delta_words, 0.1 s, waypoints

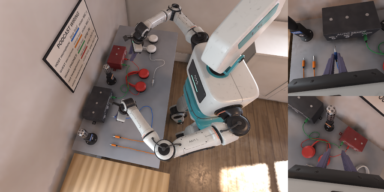R -104 857 749, -32 94 8, -20 -15 97, 45. L -193 993 345, -39 92 6, 16 0 99, 13. Base. Camera 1854, -1 89 45, 100 1 0

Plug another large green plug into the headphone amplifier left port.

R down 1 tipaway 0 L left 18 down 14 near 3 cw 2 close 13 B499500500
